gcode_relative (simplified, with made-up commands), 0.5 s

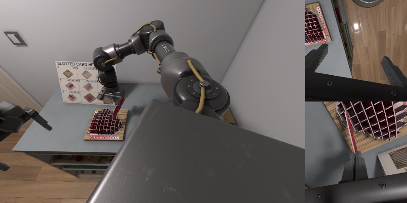R 475 -428 158, 0 0 -100, 98 17 0, 1. L 454 -56 393, 0 0 -100, 0 100 0, 110. Base. Head -66 49. Camera 83 -71 733, 27 -60 -75, -91 -41 0

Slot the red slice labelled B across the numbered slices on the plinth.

T1 G91 G1 X79.5 Y84.9 Z0.2 A0.1 B-0.2 C11.4 S0.0
